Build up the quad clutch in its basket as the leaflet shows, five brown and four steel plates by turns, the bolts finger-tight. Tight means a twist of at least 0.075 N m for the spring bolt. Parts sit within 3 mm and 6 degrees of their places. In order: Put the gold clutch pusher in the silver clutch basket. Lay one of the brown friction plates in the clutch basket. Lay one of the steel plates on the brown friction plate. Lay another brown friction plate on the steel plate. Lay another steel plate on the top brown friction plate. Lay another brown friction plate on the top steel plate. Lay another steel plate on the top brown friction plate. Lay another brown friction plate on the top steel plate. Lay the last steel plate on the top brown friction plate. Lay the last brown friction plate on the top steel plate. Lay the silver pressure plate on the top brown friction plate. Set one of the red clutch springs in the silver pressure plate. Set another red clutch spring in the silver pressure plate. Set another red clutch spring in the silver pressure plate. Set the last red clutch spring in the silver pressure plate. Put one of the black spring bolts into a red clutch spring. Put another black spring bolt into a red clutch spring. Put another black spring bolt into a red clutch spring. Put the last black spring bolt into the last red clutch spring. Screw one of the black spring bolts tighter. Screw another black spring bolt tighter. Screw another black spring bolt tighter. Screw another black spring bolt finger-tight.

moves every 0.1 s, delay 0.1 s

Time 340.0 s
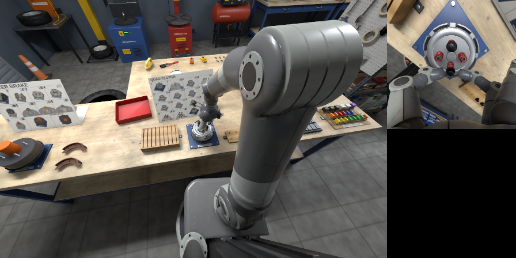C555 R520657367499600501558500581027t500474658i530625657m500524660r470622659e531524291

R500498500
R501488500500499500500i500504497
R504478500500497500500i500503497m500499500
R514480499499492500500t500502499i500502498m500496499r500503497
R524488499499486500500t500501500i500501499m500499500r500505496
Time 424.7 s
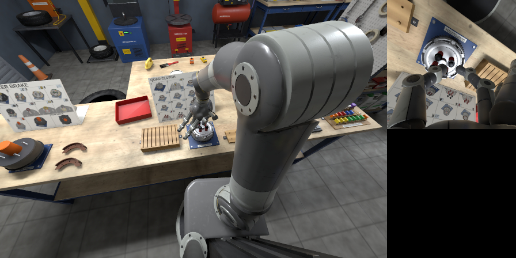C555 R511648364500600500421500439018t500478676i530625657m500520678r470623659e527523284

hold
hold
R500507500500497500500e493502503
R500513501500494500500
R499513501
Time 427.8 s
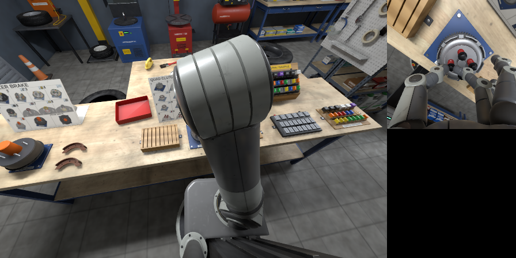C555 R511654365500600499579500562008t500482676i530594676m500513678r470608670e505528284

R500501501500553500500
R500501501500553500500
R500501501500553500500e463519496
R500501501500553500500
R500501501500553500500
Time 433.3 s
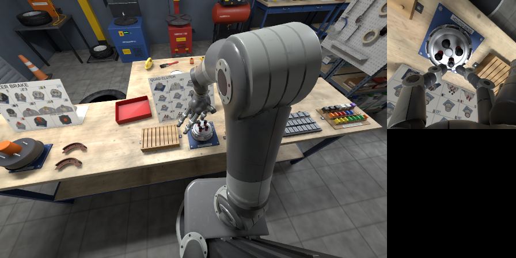C555 R509649374500600500423500436018t500478676i530624657m500520678r470625657e522526293

R500509500t500504500m500495500
Rt500505500
R500501500t500505500m500495500
Rt500502500m500499500
Rt500503499i500499501m500494498r500498501
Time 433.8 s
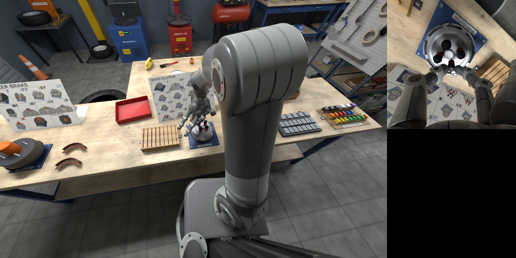C555 R509654374500600500424500434011t500482676i530624657m500516679r470625657e521527295

Rt500504498i500494505m500491496r500495504
R500500500500502500500t500506498i500493506m500491497r500493506
R500500500500511500500i500492506r500494505
R500500500500523500500i500492506r500493506
R500501500500536500500r500494505
R500501500500545500500i500496503r500495503e490501498
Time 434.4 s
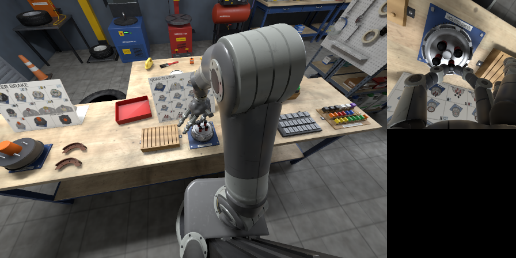C555 R509654374500600500410500455009t500482676i530614665m500514678r470616664e521527295

R500501501500550500500r500499500
R500501501500552500500i500498501r500500499
R500501501500553500500r500499501
R500501501500553499500
R500501501500552499500e487503497
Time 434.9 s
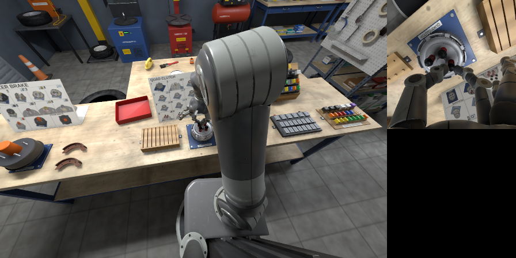C555 R509654374500600500419500558009t500482676i530610668m500514678r470612667e515528294

R500501501500552500500i500499501r500498501
R500501500500553500500
R500501500500553500500e483504497
R500501500500552500500t500507497i500498501r500498501
R500501500500552500500
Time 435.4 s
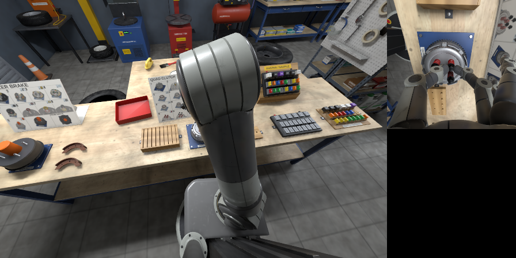C555 R509654374500600500506500600009t500482676i530609669m500514678r470609668e507530292

R500501501500552500500i500497502m500492497r500497502
R500501500500552500500e475510497
R500501500500553500500
R500501500500553500500i500498501r500498501
R500501500500552500500
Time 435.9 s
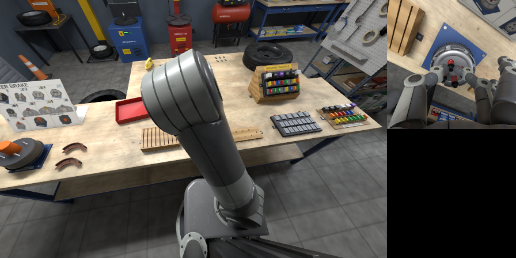C555 R509654374500600500583500556009t500482676i530606670m500514678r470607670e497534290

R500501500500552500500
R500501500500553500500e464523499
R500502500500553500500
R500502500500552500500t500508497i500498501m500490496r500498501
R500501500500552500500t500509497i500497502m500488496r500496502
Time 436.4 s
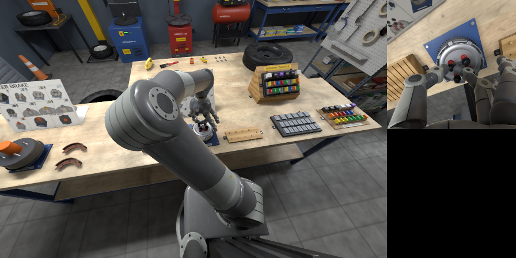C555 R509654374500600500591500459008t500482676i530605671m500514678r470605671e479544289

R500501500500553500500i500495503m500487495r500495503
R500502500500551500500t500510496i500494503m500486495r500494503
R500502500500542501500
R500501500500531501500t500508497m500489496r500497502
R500502500500517500500t500503499i500501500m500496499r500501500
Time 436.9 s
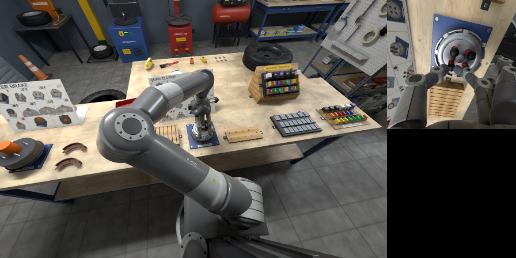C555 R509654374500600500525500403008t500483676i530598675m500514678r470598674e464561289

R500502500t500499500i500503499m500501500r500503499
Rt500498500m500502500
Rt500496500m500503500
Rm500504500
Rt500498500
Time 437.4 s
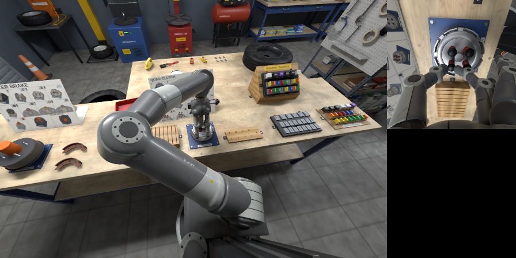C555 R509654374500600500515500401012t500480676i530601674m500515678r470600674e461564290

hold
R500500499m500504501
R500495499m500505501
R501489499500499500500
R502487499500490501500i500504497m500503501r500505497
R503488499500477501500i500514491m500500501r500514491
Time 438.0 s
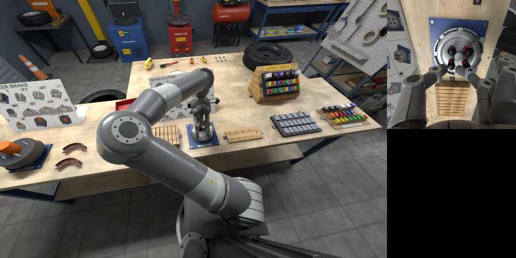C555 R509652374501600500516500401017t500479676i530601674m500520678r470601674e462563289

R504493498500462500500t500499500i500516490m500499500r500516490
R505497496500449500500i500516489r500515489
R507500495500444500500i500511492r500511492
R509500495500444500500i500507494r500507494
R509500495500444500500r500504496
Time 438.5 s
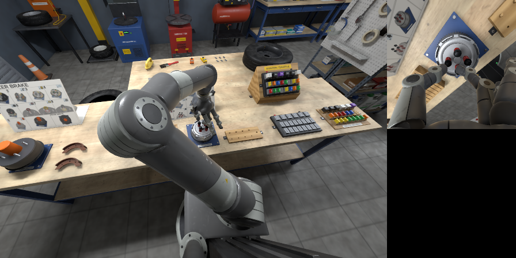C555 R512648372499600500580500441018t500478676i530621661m500520678r470620661e477545286

R509499494501444500500i500502498r500502498
R509499494501444500500i500504496
R509500493500444500500r500501499
R508500494500444500500
R507500495500444500500i500503497e533488497
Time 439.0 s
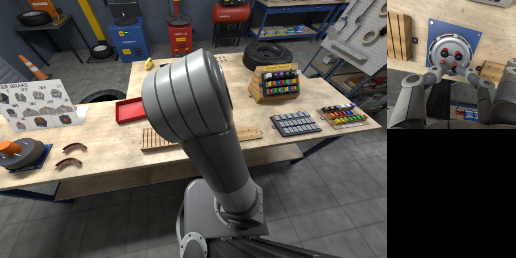C555 R516649369499600500590501544018t500478676i530622660m500520678r470624657e501530285

R507499495501445499500e527491498
R505499496501446499500e524493498
R503500497500447500500
R503501498499449500500i500503497
R501500499500449500500
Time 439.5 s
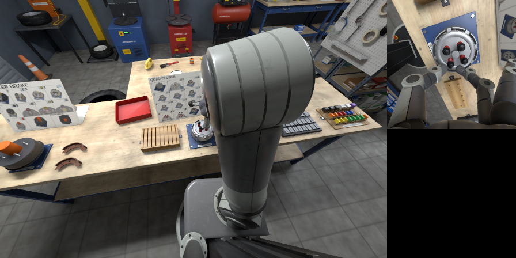C555 R520648367499600500496500600018t500478676i530621661m500520678r470624657e519524284

R500499499500449500500
R500499499500449500500i500503497
R500500500500450500500
R500501500500451500500i500503497
R500500499500452500500i500503497e502500500
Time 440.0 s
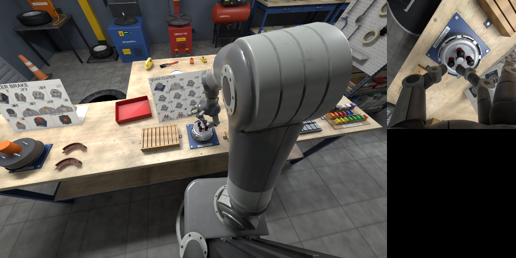C555 R520648366499600500420500560018t500478676i530619662m500520678r470624657e523524284

R500500499501452500500i500506494
R500500500501451500500
R501500500500451499500
R500500500500456500500
R499500500500464500500
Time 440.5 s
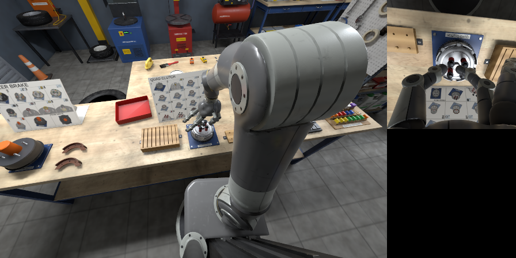C555 R520648366500600500407500462018t500478676i530619662m500520678r470624657e526523284

R500500500500476500500
R501500500500490500500
hold
hold
R500506500500498499500
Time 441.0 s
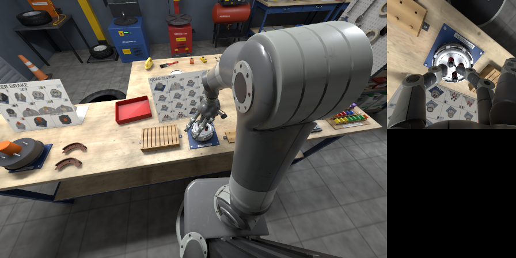C555 R520648366500600500422500437018t500478676i530619662m500520678r470624657e527523285

R500513501500496499500
R500513501
R500509500t500504500m500496500
Rt500505500m500495500
R500501500t500505500m500495500
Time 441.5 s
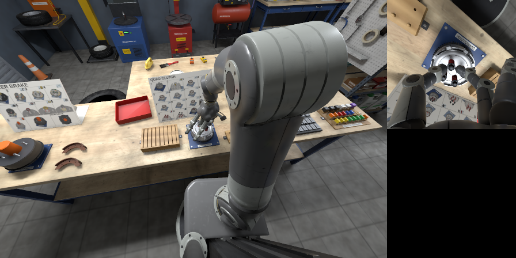C555 R520653366501600500424500434015t500480676i530619662m500518678r470624657e524524288

Rt500499500m500495500
Rt500501500m500499500
Rt500505498i500505496m500494497r500499502
Rt500509497i500501499m500489495r500496504
Rt500511496i500496503m500486494r500493506
R500500500500502500500i500493506r500493506
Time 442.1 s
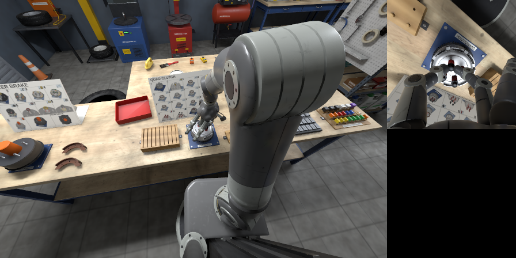C555 R520653366500600500424500435008t500482676i530619662m500514678r470622659e524524288

R500500500500511500500i500494505r500492506
R500500500500523500500i500496503r500492506e494500499
R500500500500536500500i500496503r500492506
R500500500501545500500r500492505
R500500500501549500500r500492505
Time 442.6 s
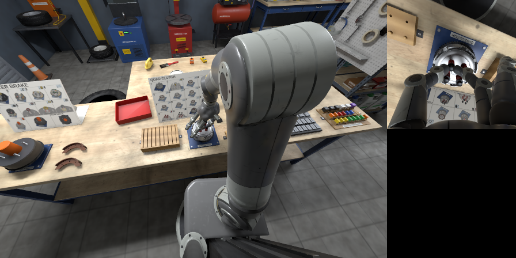C555 R520654366500600500404500472008t500483676i530610669m500514678r470610668e522525287

R500500500500550500500i500499501r500493504
R500500501500551500500r500493504e488502500
R500500501500552500500
R500500500500553500500
R500500500500553500500r500497501e487503499
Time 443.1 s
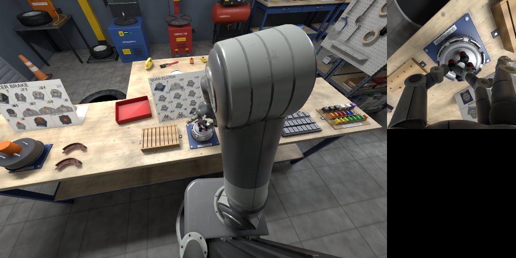C555 R520654366501600500417500556008t500483676i530607671m500514677r470601674e518525287

R500501500500552500500
R500501500500552500500r500498501
R500500500501553500500r500497501e480506498
R500500500501553500500
R500501500500552500500e472510499
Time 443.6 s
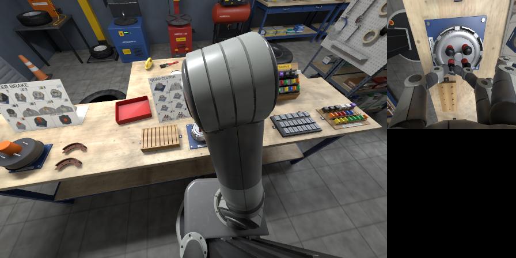C555 R520654366500600500505500600008t500483676i530606671m500514677r470597676e509527286

R500501500500552500500
R500500500500552500500
R500501500500552500500e464519500
R500501500500553500500
R500500500500552500500
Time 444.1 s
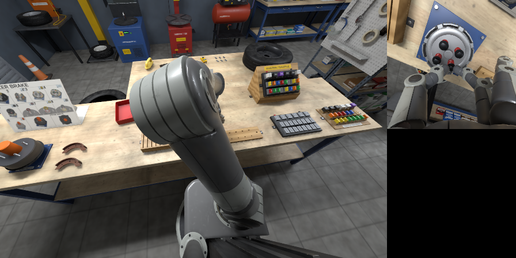C555 R520654366501600500587500549008t500483676i530606671m500514677r470595676e492535286

R501501500500552501500
R500501500501552500500e461532504
R500501500500553500500
R500501500500553500500
R500501500500552500500
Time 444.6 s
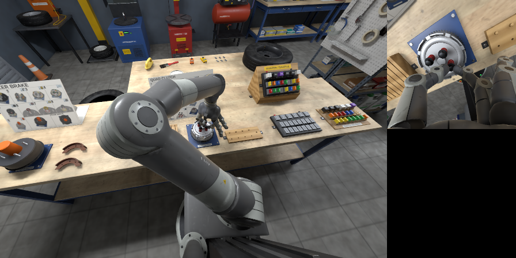C555 R520654366500600500588500452008t500483676i530606671m500514678r470595676e471551287

R500501500500551500500
R500501500500543500500
R500501500500532501500t500508497i500501499m500488496
R501501500500518501500t500503499i500501500m500495498
Rt500499500i500501500m500501500
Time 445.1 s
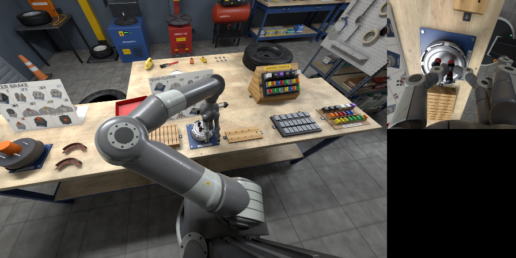C555 R520654366501600500521500402008t500483676i530606672m500514678r470595676e458569290

Rt500498500m500502500
R500501500500500500500t500497500m500503500
Rt500497500
Rt500496500
R500500500
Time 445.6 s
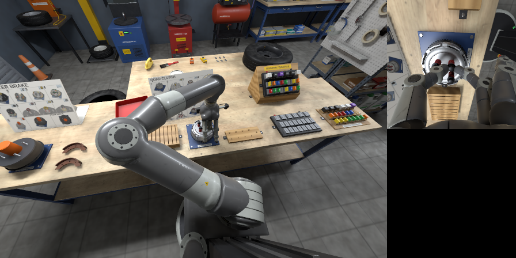C555 R520654366500600501515500401013t500481675i530606672m500518678r470595676e458570290

Rt500496501
R500494500t500495501
R500488500500499500500
R501487501500490500500
R501489501499478500500t500501500i500508494m500501500r500514492
R500493503499463500500i500514489r500520489
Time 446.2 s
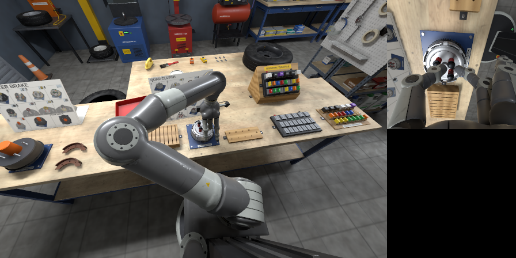C555 R520650366500600501521501402018t500477676i530606672m500518678r470595676e459567289

R500498504500451500500i500513491m500501500r500520488
R500500505500445500500r500516489
R499500507500444500500i500505496r500511492
R499499508501444500500i500508493r500507494
R499499508501444500500
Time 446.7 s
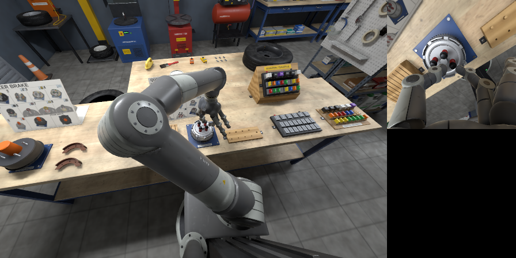C555 R520649369500600499590500457017t500478676i530618663m500519678r470622660e475547287

R499499508500444500500r500503498
R498500508500444500500r500505496
R498500508501444500500r500503497
R499499507501444500500e531487504
R499499506500444500500e527490505
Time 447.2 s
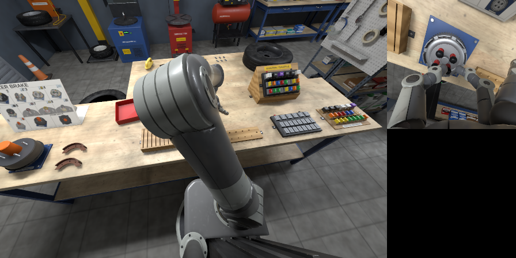C555 R519649373500600500580500560017t500479676i530624657m500519678r470625657e497533288

R498500505500444500500r500503497e525491505
R499500504500445500500e522493504
R499500502500446500500e520494503
R499499501500446500500
R500499500500446500500
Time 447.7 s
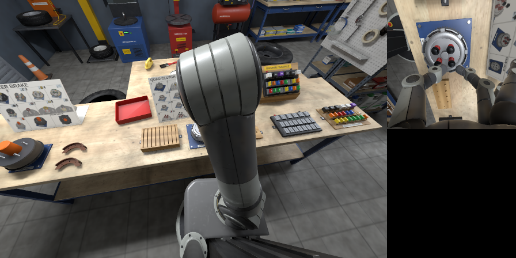C555 R518648376500600500475500597017t500479676i530625657m500519678r470623659e512528291

R500500500500448500500
R500500500500449500500e510498500
R500500500500449500500
R500500499500449500500
R501500500500449500500
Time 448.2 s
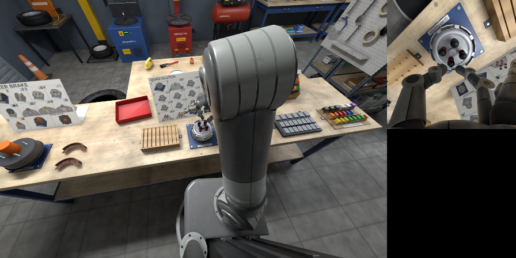C555 R518648376500600500408500539017t500479676i530625657m500519678r470623659e518527292

R500500500500449500500
R500500499500450500500r500503497e505499500
R500500499500459500500
R500500500500470500500
R500500500500483500500
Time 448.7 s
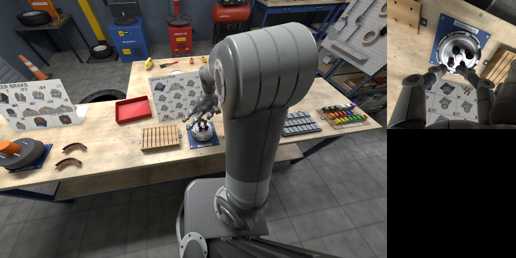C555 R518648375500600500413500450017t500479676i530625657m500519678r470622659e522526292

hold
hold
hold
R500507501500494500500
R501514501500489500500
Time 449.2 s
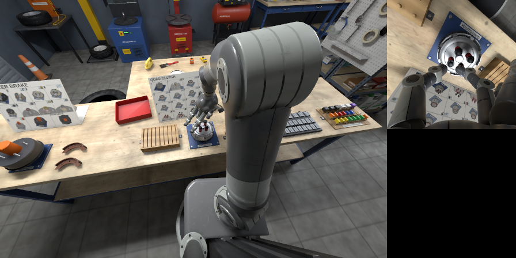C555 R518648375500600500422500437017t500479676i530625657m500519678r470622659e523526292

R501513501500492500500
R500509500500497500500t500504500m500496500r500502498
Rm500495500
Rt500504500m500495500
R500500500t500499500m500495500r500503497
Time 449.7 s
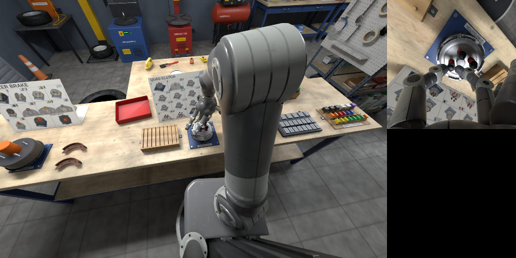C555 R518653376500600500430500429012t500481676i530625657m500516678r470621660e521527295

Rt500502499m500497498
Rt500506498i500495504m500492496r500501499
Rt500510496i500493506m500487494r500497503
Ri500492506m500487495r500493505
R500500500500502500500i500492506r500492506
R500500500500511500500i500492506r500492506
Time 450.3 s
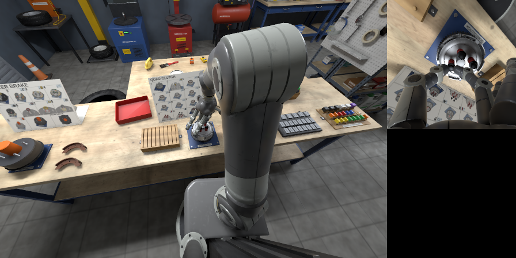C555 R518654376500600500429500429008t500482675i530618662m500514677r470617664e521527295

R500500500500523500500i500492505r500492505
R500500500500537500500i500492505
R500500500500547500500i500492505e489502499
R500500500500551500500i500492505r500494503
R500500500500552499500i500492505r500493504
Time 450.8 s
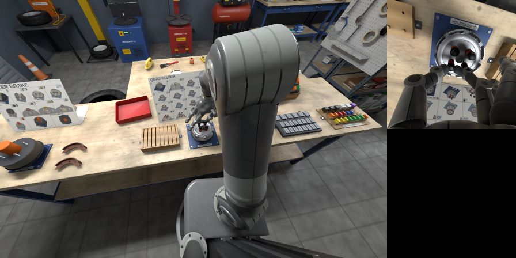C555 R518654376500600500403500475008t500482675i530606670m500514677r470606671e518527295

R500500500500553500500i500493504r500493504
R500500501500553500500e485504499
R500500500500554500500
R500500500500554500500
R500500500500553500500e480506499
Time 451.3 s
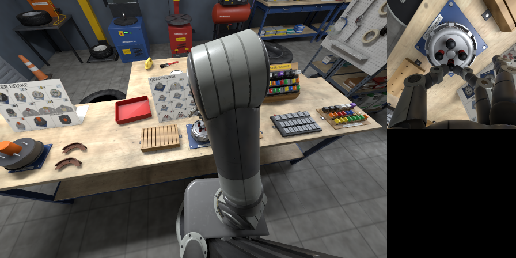C555 R518653376500600500428500570008t500482675i530597676m500513677r470598675e511529294

R500500500500553500500
R500500500500553500500
R500500500500553500500e474511499
R500501500500553500500
R499501500500553500500
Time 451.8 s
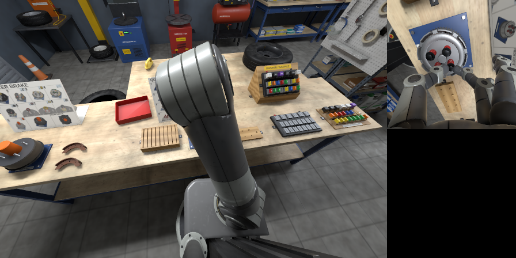C555 R518654376500600500523500597008t500482675i530597676m500513677r470598675e499533293

R500501500500553500500e467519500
R500501500500553500500
R499501500500553500500
R500501500500553500500
R500501500500554500500e465532504
